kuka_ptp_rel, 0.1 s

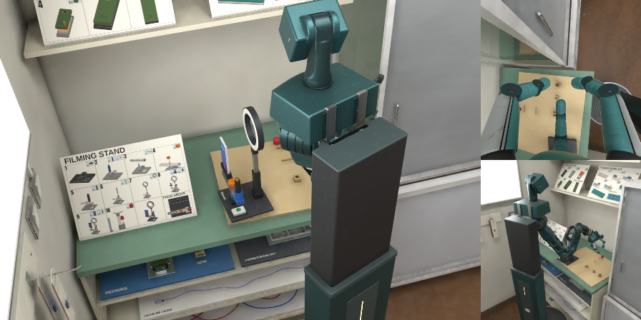R joints 63 27 137 3 -101 163, 272 -410 331, 6 -45 -89, -63 67 -38, 41, tips 0 -29 153, 25 15 153, -25 14 153. Torso joints 720. Base. Camera -764 691 1375, 66 -39 -64, -56 -83 -7

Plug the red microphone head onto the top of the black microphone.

PTP_REL {A1 -0.01, A2 0.14, A3 -0.01, A4 -0.01, A5 -0.13, A6 0.01}
GRIP(41.5)
SET_torso({t1 -8.9})
